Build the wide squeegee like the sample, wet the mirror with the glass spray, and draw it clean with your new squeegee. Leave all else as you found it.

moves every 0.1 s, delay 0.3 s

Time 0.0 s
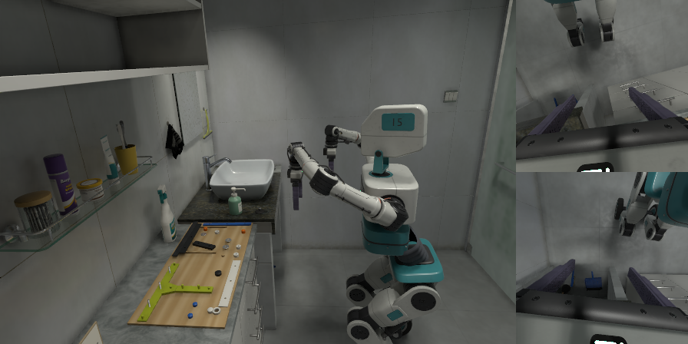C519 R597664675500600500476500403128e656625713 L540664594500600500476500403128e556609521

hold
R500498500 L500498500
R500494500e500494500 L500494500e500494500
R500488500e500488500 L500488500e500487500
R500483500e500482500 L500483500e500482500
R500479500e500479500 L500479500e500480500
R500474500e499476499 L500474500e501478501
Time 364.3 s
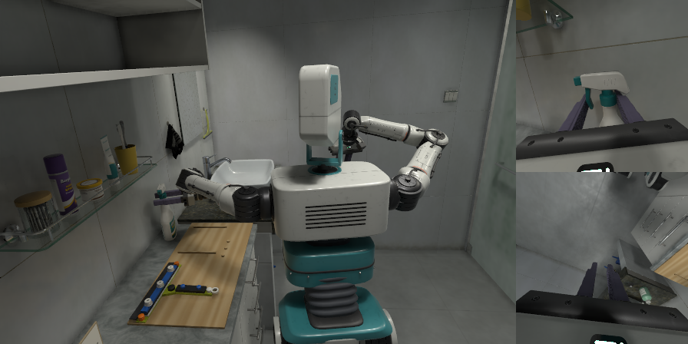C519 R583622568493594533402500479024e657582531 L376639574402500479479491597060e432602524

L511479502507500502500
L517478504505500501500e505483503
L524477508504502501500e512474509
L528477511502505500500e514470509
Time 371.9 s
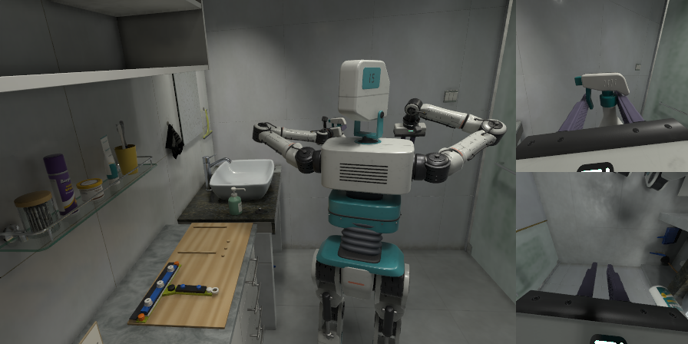C519 R674622626507594533402500520024e727582556 L610596696553500585583478448060e501583631

B574504562
B574504562
B574504562
B573504562
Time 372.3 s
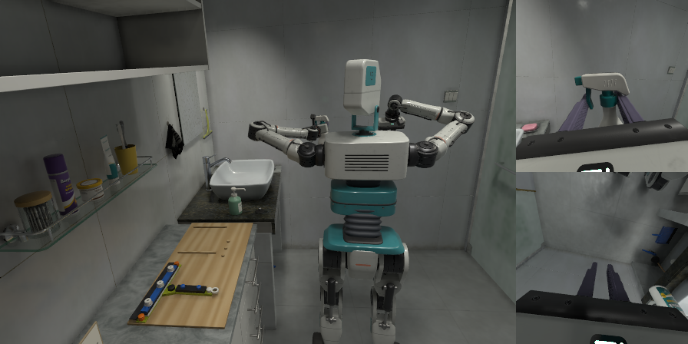C519 R666622669501594534400500502024e731582609 L590596726536500593591478465060e496583641

B573505561
B572504560
B570504559
B567504557
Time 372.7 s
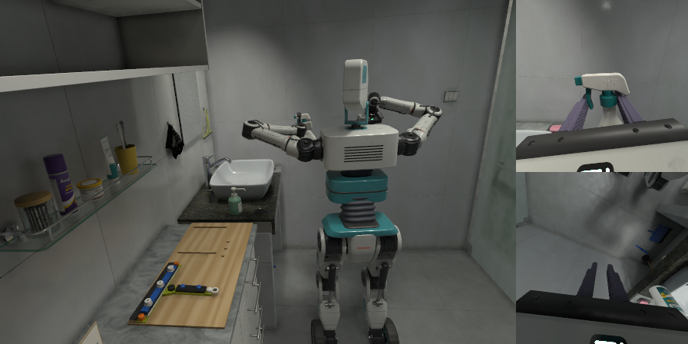C519 R650622710494594533401500483024e724582664 L564596752517500599596478483060e488583651

B565503555
B563503553
B561503551
B557502548
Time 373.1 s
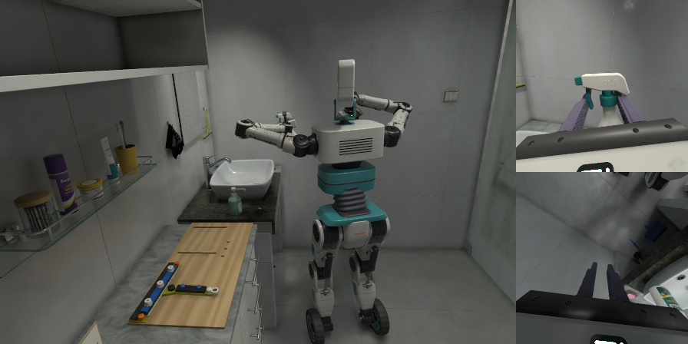C519 R627622746489594532406500466024e709582714 L536596772500500600597478500060e478583658

B553502545
L501497499 B550502542
B546502538
B542501535
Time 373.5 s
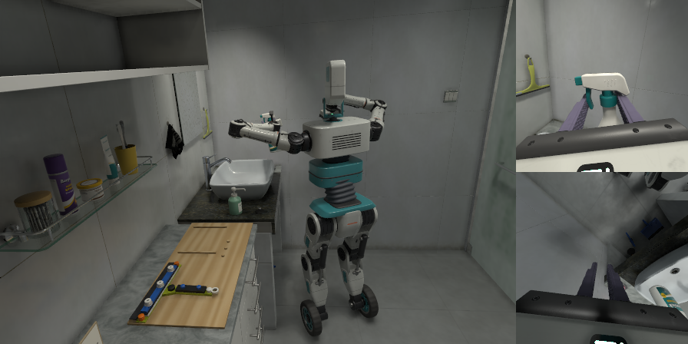C519 R604622772484594530412500452024e689582754 L509596784484500599596478515060e469583664

R501499499 B537501531
B533501527
L501498499 B528501523
B523500520
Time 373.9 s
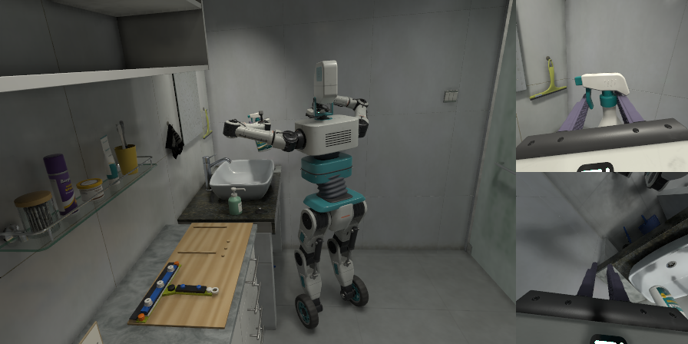C519 R583622790481594528418500442024e669582782 L488596791473500596594478526060e462583667

B518500516
R502499499 L503497499 B513500511
B507500506
hold
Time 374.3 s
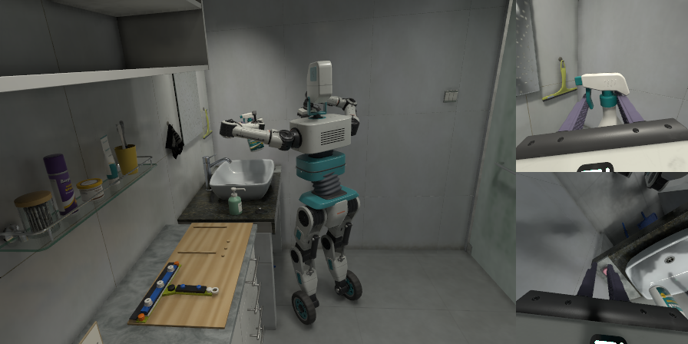C519 R570622799479594526423500437024e655582799 L475596794467500594592478533060e457583668

hold
hold
hold
hold
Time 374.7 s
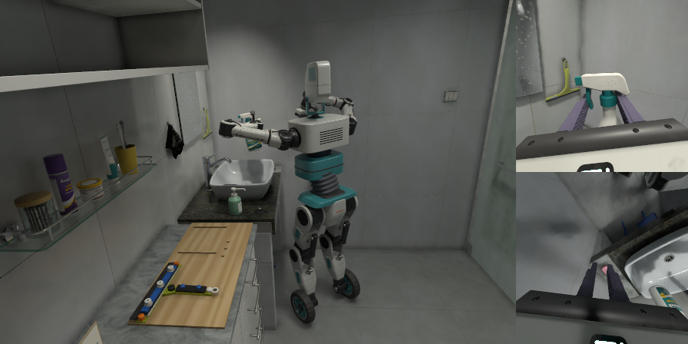C519 R567622801478594526424500436024e651582803 L473596794465500594591478534060e456583669

L501496500
L501492500
L502483500500501499500
L503474500500502499500
L503461500501503499500
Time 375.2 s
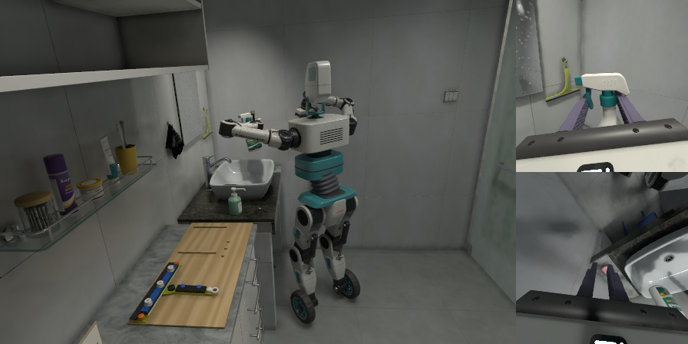C519 R568622801478594526424500436024e651582803 L473596794465500594591478534060e456583669

L504453501501503499500
L505447502501504499500e508480492
L506445502501504500500e510477493
L505445501501504500500e511477494
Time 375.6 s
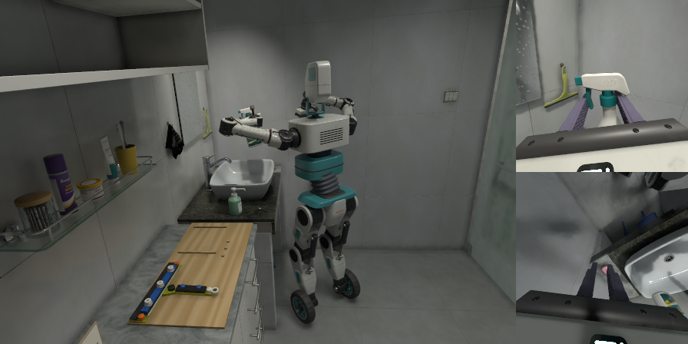C519 R567622801478594526424500436024e651582803 L474585794468500595592478531060e457579666

L505445502501504499500
L504445502501504499500
L505445501501504500500
L505444501501503500500
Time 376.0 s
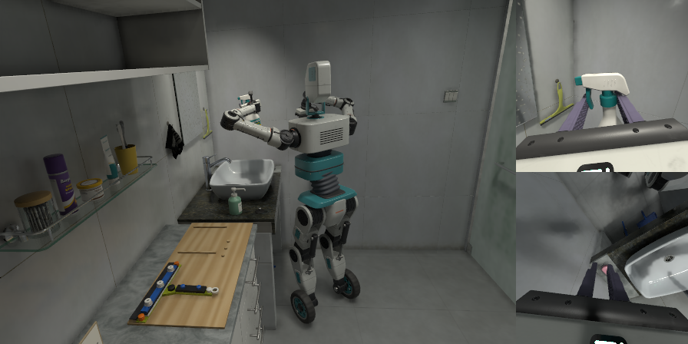C519 R568622801478594526424500436024e651582803 L476563795473500596594478526060e461570663

L505444501501503499500e510483507
L505445501500504499500e510485510
L504446502500504499500e512484511
L504445501501504499500e513483513
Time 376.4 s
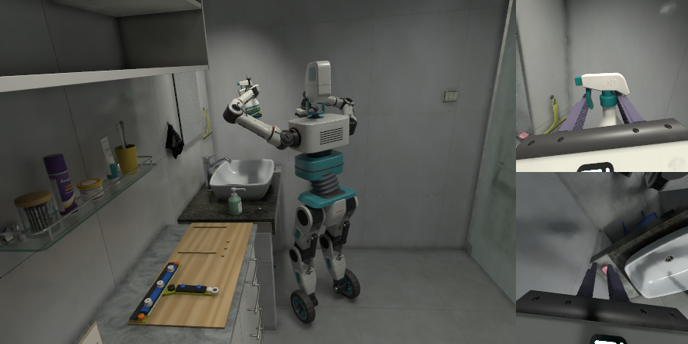C519 R567622801478594526424500436024e651582803 L477539796479500598595478520060e466561663

L505445501501503499500e513483516
L504445501501503499500e515483520
L504445502501504499500e517484524
L503446502501503499500e520485527
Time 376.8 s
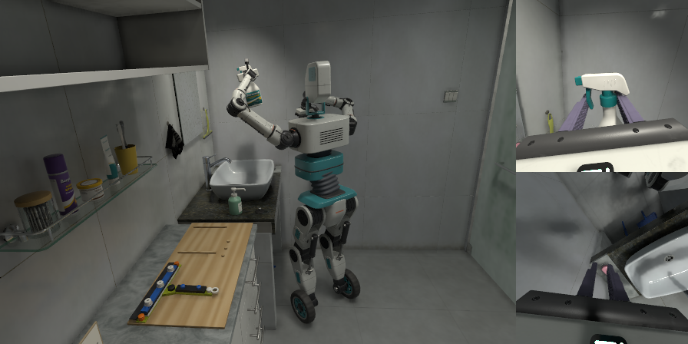C519 R567622801478594526424500436024e651582803 L480516797485501599596478514060e472554668

L503449501502503499500e523484528
L502457500502502499500e523486524
L501467500501501499490
L500480500
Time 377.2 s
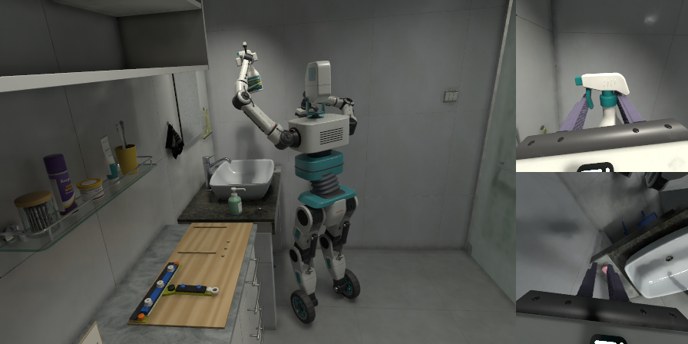C519 R568622801478594526424500436024e651582803 L482496798491501600597477509060e479546679

L500490499501500499500
L499495499
hold
L500498499500500499490
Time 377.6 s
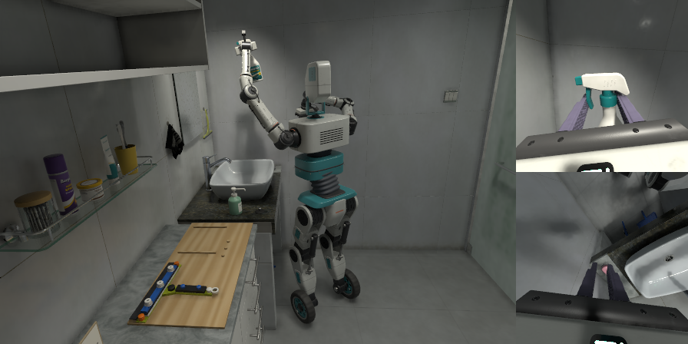C519 R568622801478594526424500436024e651582803 L483480799494501600597477506060e488541688

L501498498500500499496
L501498495
L499500489500500500500
L498500477
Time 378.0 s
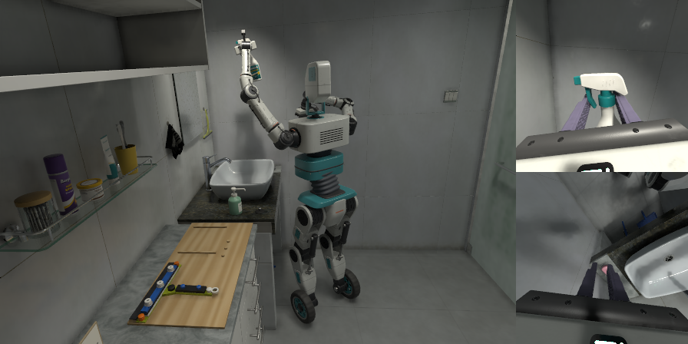C519 R567622801478594526424500436024e651582803 L483479799494500600597477506053e489541688

L497499465500500500504
L497497455
L496498450e484510474
L496498448e484512478
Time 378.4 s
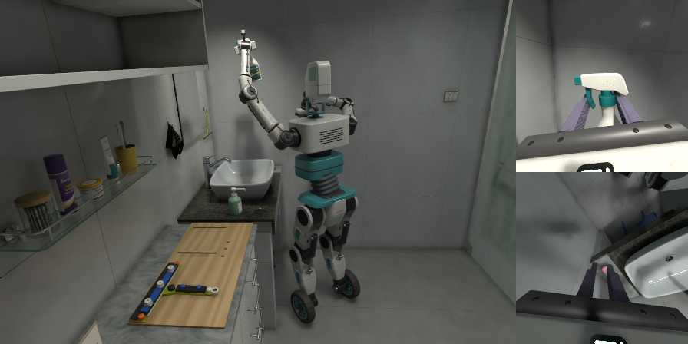C519 R568622801478594526424500436024e651582803 L482480794494500600597478506056e486542684

L495500450499500498496e486512481
L496498455e490510484
L497497462500501499490e493508489
L498498475e496505494
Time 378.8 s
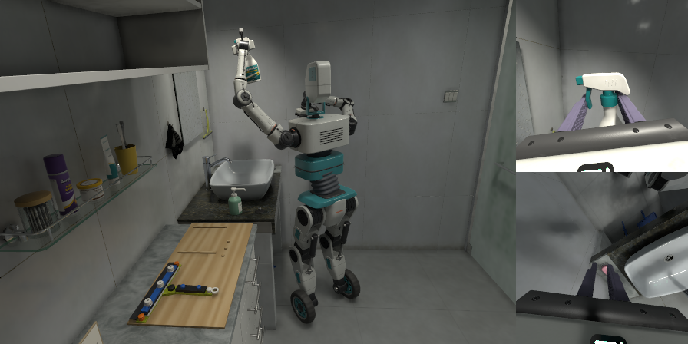C519 R568622801478594526424500436024e651582803 L480479773494499600598479506063e478546672

L499499487
L501499496499500499490
hold
hold
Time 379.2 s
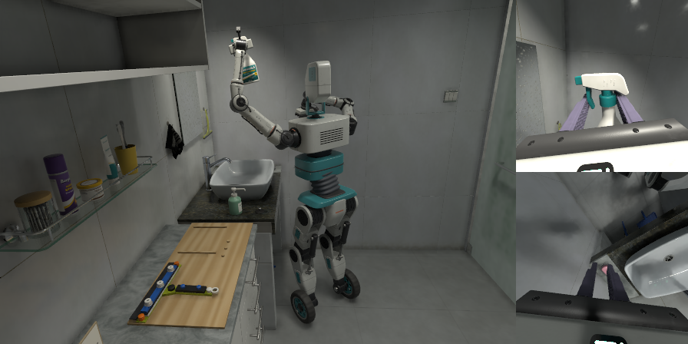C519 R568622801478594526424500436024e651582803 L478479756494499600597478505057e474551666

L500499500500500499497
L500503498
L500511495500501499500
L501523491500503499500
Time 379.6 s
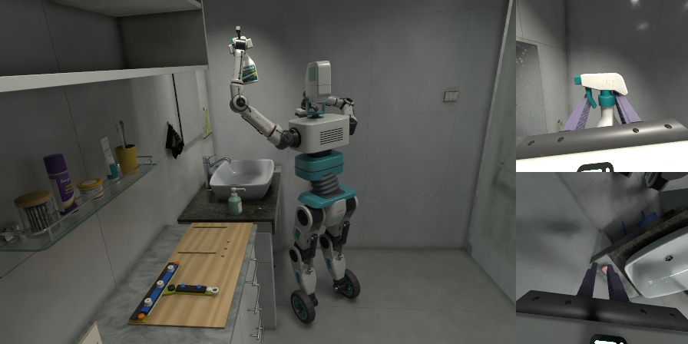C519 R568622801478594526424500436024e651582803 L478479755495500600597478505053e474550666

L500535486500504499504
L500544482500505500500
L500549481499506500500e481543471
L501550480499506499500e486545469
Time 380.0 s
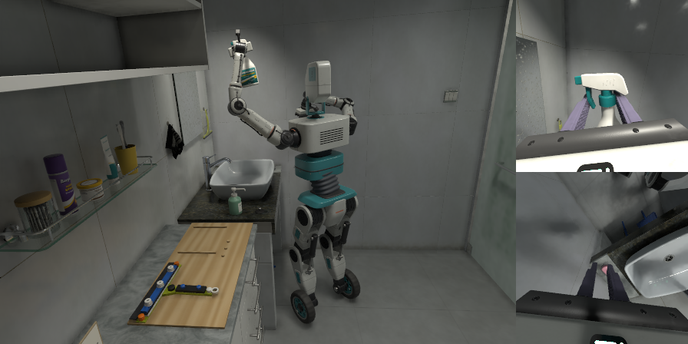C519 R568622801478594526424500436024e651582803 L478485754496500600597478503055e470556663

L501549481499506499496e491544470
L501546482499506499500e496540472
L501540485499505499490
L501527489499504499500
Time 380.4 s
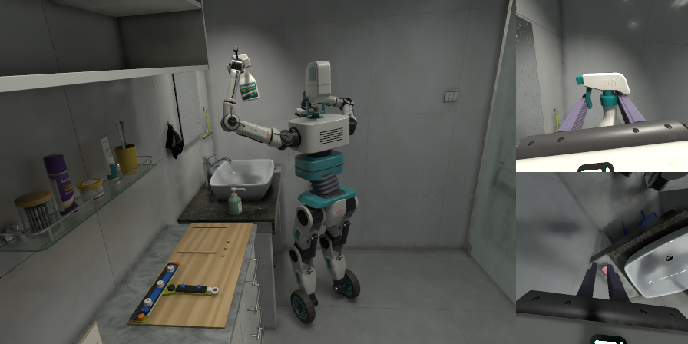C519 R567622801478594526424500436024e651582803 L477506746504499600598478496062e461575650

L501514494499502499490
L501504498499501499500
hold
hold
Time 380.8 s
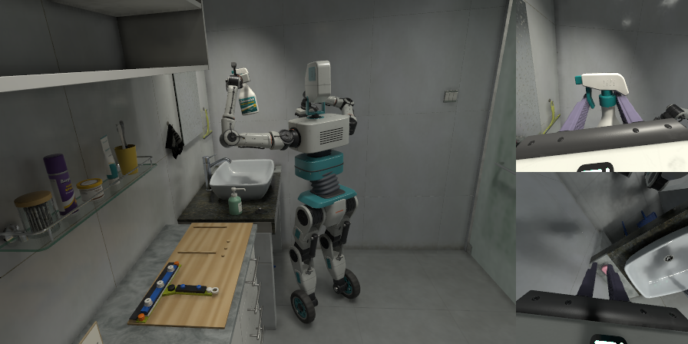C519 R567622801478594526424500436024e651582803 L477523739511499599597478489057e461591639

hold
L501498500500500500508
L501498504
L501499510499500499510
